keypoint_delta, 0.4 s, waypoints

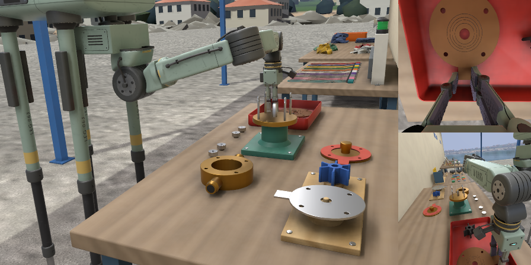R 268 328 1382, 2 100 -2, -43 -1 -90, 25. Base. Camera 350, -1 29 96, 100 5 0

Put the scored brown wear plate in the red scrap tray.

R500500500509500519491500481 B500500500
